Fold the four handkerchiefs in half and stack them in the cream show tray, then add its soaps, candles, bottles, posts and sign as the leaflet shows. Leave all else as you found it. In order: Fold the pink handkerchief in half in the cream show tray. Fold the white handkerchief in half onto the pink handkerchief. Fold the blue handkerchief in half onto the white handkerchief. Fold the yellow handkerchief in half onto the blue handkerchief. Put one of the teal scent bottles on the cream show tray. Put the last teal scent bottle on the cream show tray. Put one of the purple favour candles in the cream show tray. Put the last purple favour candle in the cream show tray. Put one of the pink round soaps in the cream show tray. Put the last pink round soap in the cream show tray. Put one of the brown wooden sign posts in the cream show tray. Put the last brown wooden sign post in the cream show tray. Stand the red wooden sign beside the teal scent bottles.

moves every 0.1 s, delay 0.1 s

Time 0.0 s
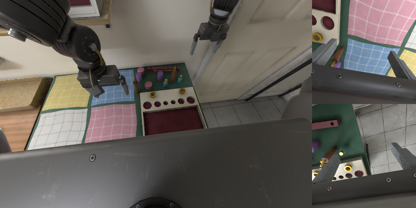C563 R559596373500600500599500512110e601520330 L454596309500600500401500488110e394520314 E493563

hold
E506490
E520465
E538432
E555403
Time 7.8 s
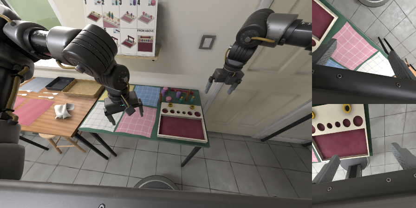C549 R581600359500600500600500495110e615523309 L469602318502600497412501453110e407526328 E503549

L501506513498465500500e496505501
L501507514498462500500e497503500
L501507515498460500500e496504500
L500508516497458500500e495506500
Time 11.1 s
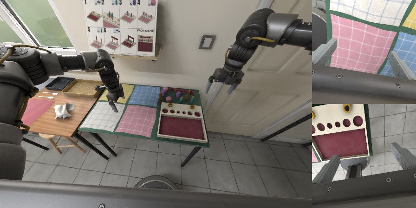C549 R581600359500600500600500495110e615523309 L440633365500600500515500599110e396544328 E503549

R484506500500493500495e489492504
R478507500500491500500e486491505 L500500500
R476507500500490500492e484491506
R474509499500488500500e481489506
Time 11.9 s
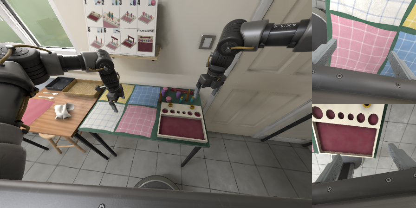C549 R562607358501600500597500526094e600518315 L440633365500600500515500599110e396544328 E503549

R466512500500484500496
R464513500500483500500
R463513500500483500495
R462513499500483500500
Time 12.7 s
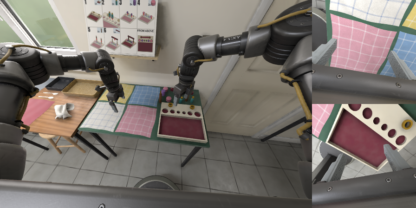C549 R531618358500600499572500569076e575524325 L440633365500600500515500599110e396544328 E503549

R463513500500483500496
R463513500501484501500
R464512500501484501497
R466512500500484500500
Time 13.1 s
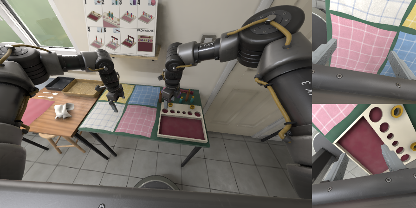C549 R515623358500600500553500585069e560528326 L440633365500600500515500599110e396544328 E503549

R468512499500485500496
R470511499500486500500
R471510500500487500497
R473509500501488500500
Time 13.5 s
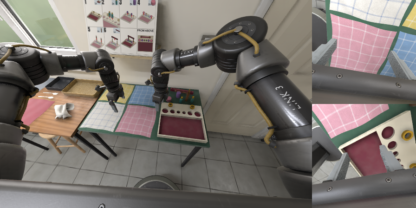C549 R503628358500600499535500594065e550531326 L440633365500600500515500599110e396544328 E503549

R476508500501489501500
R479507500500490501500
R482507500500492500500e483512498
R489504500500495500500e491511500
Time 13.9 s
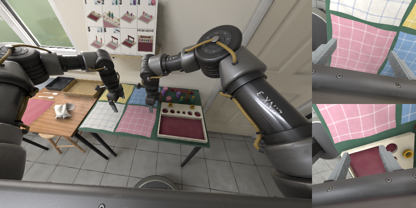C549 R492631358500600500519500598062e539535325 L440633365500600500515500599110e396544328 E503549

hold
hold
hold
hold
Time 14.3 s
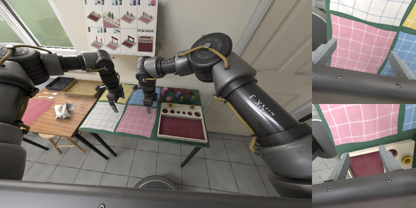C549 R489633358500600499515501599062e537538325 L440633365500600500515500599110e396544328 E503549

hold
R500506500500500500497 L500506500500500500495
R500512500 L500512500500500500488
R500517500 L501517501e503507502
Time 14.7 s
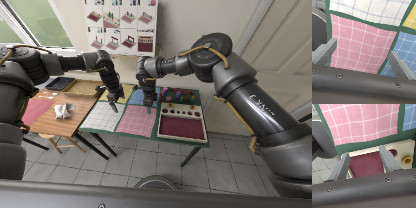C549 R489635358500600500515501599060e536540325 L440635365500600500515500599109e397546328 E503549

R500520500 L500519501500500500487
R500522500 L500521501
R500523500501500500496e499522502 L500523500500500500491
R500525500e499523502 L500525500
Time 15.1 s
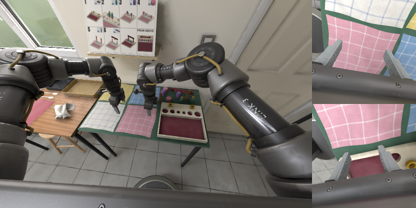C549 R489643358500600500515500599055e535547326 L440643366500600500515500599083e398550329 E503549

R500526500e498524501 L500526501500500500491
R500526500e497523499 L501526501
R500526500500501500497e497526499 L500526500500499500492
R500525501 L500525500
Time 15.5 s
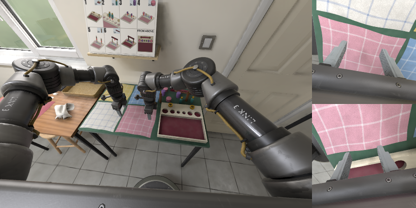C549 R489653358500600500515500599055e535555326 L440653366500600499515501599071e400556330 E503549

R500524500 L500524501501500500493
R500522500 L500522501
R500520500e496521497 L500520500500500500495
R500517500e496520497 L501517500
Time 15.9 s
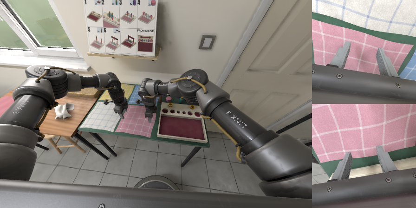C549 R489664358500600500515500599052e532567324 L440665366500600500515500599051e402564331 E503549

R500514500e497516497 L501514500
R501508500 L500508500
hold
R500500500
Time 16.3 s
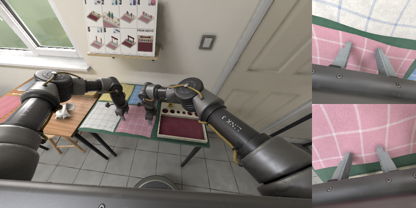C549 R489669358500600500515500599052e531571324 L440669366500600500515500599051e403567330 E503549

hold
hold
R500501500 L500501501
R500503500 L500503500
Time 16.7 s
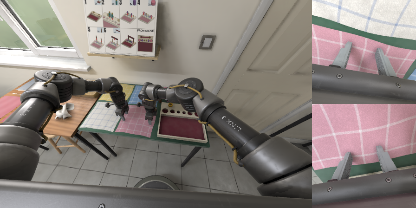C549 R489669358500600500515500599052e531571324 L440669366500600500515500599051e403567331 E503549

R500504499 L500504500
R501503499500500500497 L500504499
R500504500
hold
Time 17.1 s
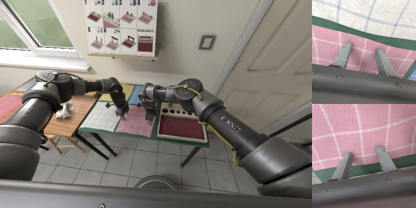C549 R489670359500600500515500599052e531572324 L440670367500600500514500599051e403568331 E503549

hold
hold
hold
R501504500500500500495 L500504500500500500495
hold
